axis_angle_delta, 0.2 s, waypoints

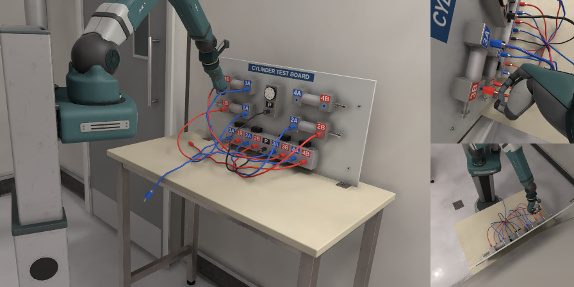R 610 424 1108, 35 80 -49, 20 -57 -79, 0, tips 18 36 106, 19 50 108, 7 45 62. Base. Camera -115 -1030 1396, 43 85 -31, 90 -43 5

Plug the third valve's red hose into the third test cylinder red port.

position: 0.4 0.4 0.0; rotation: 0.48 0.81 0.34 0.1; thumb: 0.4 2.5 -1.7; index: 0.6 -2.3 -2.0; middle: 0.0 0.0 0.0
base: 0.0 0.0 0.0
